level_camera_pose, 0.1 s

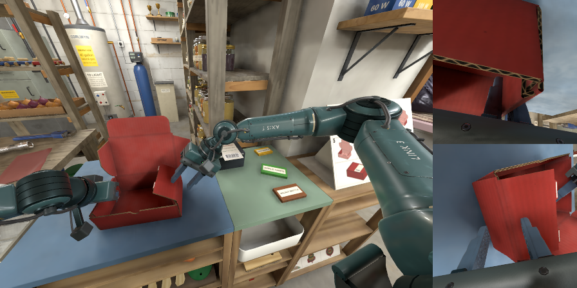R -105 329 323, -63 77 -12, -76 -64 -13, 46. L -330 371 308, -10 79 61, -98 1 -18, 8. Base. Camera 405, 0 51 86, 100 0 0
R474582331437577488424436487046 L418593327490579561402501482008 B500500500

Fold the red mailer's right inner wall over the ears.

R471583330451587491415450485046 L418594327489579560402500482000
